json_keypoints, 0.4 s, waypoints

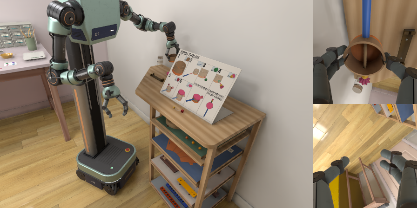R 404 -296 992, 35 -14 -92, 87 40 27, 60, tips 0 -39 145, 12 38 147, -12 37 146. L 397 466 1088, 10 27 -96, -51 -81 -28, 65, tips 0 42 145, 12 -40 147, -12 -41 146. Base. Camera 930 -940 1544, -37 77 -52, 90 44 3
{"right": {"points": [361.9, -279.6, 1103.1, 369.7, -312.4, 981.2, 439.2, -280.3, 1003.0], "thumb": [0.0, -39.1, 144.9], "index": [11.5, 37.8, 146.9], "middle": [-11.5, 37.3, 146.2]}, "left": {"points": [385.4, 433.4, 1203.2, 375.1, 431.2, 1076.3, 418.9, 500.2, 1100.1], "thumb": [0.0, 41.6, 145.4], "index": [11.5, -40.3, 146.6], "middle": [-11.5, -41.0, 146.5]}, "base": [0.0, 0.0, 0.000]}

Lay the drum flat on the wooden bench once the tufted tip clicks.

{"right": {"points": [361.8, -279.0, 1103.3, 369.6, -311.9, 981.5, 439.2, -279.7, 1003.3], "thumb": [0.0, -39.3, 144.9], "index": [11.5, 37.5, 146.0], "middle": [-11.5, 37.7, 146.3]}, "left": {"points": [384.2, 435.4, 1204.0, 378.4, 437.9, 1079.3, 413.6, 494.5, 1098.0], "thumb": [0.0, 21.8, 142.6], "index": [11.5, -25.6, 145.2], "middle": [-11.5, -26.4, 144.6]}, "base": [3.1, 1.0, -0.030]}
